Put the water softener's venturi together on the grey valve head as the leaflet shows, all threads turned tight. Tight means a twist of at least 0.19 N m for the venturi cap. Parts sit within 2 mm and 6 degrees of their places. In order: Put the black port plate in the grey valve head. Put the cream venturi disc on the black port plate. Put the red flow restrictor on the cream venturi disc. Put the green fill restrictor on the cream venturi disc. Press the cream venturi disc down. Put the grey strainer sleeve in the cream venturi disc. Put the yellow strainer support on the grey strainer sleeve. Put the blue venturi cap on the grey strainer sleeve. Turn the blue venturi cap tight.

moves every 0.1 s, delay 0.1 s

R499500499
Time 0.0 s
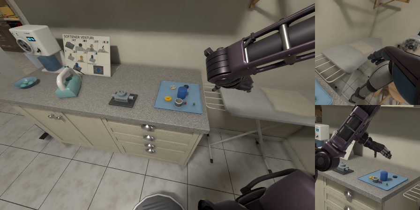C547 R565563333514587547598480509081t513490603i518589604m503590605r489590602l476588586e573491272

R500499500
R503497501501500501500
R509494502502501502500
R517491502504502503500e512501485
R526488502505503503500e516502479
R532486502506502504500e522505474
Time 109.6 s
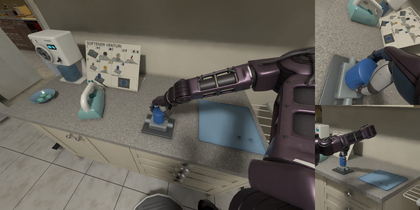C547 R501604335501600500436501577051t511506604i520570605m505570605r492534548l482535543e578534305

R499500499501553500500t505520498r499501499e470501517
R498500498501554500500e454484518
R498500498501553499500e441468514
R498500498501553499500e432460506
R499500498501553499500e429460498
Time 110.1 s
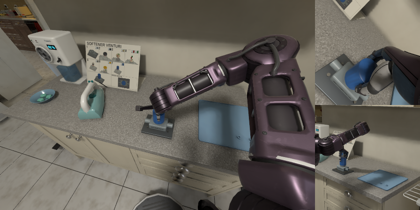C547 R501604335499600500534500594051t512506604i520570605m505570605r491535548l482535543e553525312

R499500499500554499500e430465491
R499499499500554499500e442481492
R499499499500554499500e456496495
R499500499500553499500e462501496
R498500499500540499500e470500495
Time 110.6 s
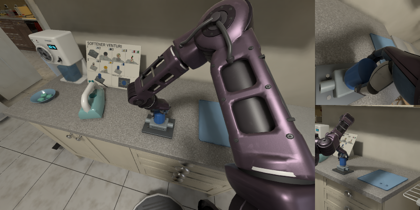C547 R502604335500600500594500535052t513506604i520570605m505570605r491535548l482535543e527516309

R498499499500519499500
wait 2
Rt503514499i499492499m499494499r500501499
Rt501504500i500498500m500498500r500501500
R498500500500499500500t500499500i500501500m500501500r500499500
R498500500500496500500t500497500i500503500m501503500r500499500
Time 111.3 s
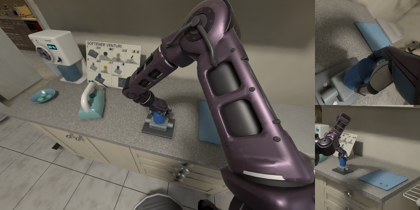C547 R502604335500600500598500519053t513505604i520571605m505571605r491536547l482535543e523516308

R499499500500478500500t500495500i500506500m500506500r500499500
R499500500500459500500t500493500i500507500m500508500r500499502l500499503
R500499499500449500500t500497500i500505500m500506500r500499505e528492500
R500499499500448500500m500502500r500500504l501498503e541501505
R499499499500447500500r500500503l500499504e545503504
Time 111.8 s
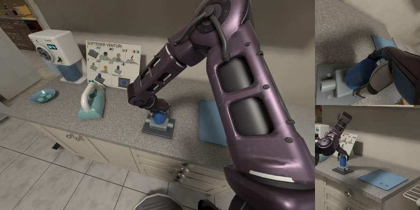C546 R502604336500600500564500576067t513499604i520579605m505579605r492534551l482533546e534513308

R498500499500446500500t500501500r500500502e555514505
R497500498500447500500e569529506
R499500499500448500500r500500502l501500502e575541502
R500500500500448500500e573544494
R500500500500448501500r500500502e560541488
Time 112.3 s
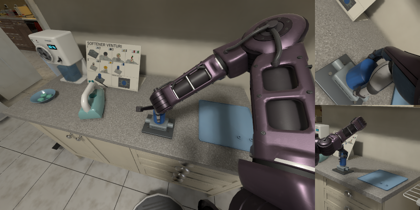C547 R501604335501600499474501596066t513500604i520579605m505578605r492534554l482533550e567528309

R500500500500449501500e546528485
R500500499500451500500
R499500499500457500500
R498499501500463501500i500499500e503495497
R499499501499467501500
